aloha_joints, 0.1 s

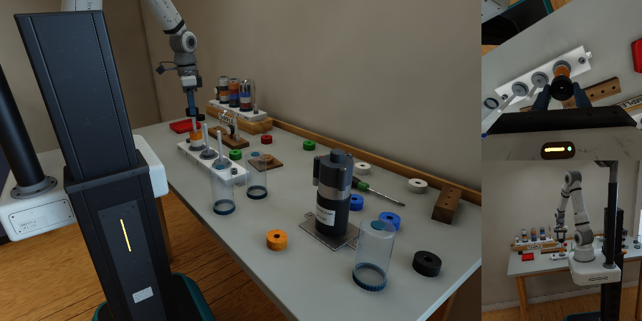R joints 68 12 136 0 33 38, 192 -324 175, 0 1 -100, 96 -28 0, 44. Torso joints 537. Base. Camera -808 3 465, 80 -41 -44, -48 -88 -6
[1.187, 0.211, 2.365, 0.008, 0.570, 0.658, 0.40, 0.537, 0.000, 0.000, 0.000]

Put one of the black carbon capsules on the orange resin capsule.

[1.187, 0.224, 2.368, 0.008, 0.554, 0.667, 0.36, 0.537, 0.000, 0.000, 0.000]
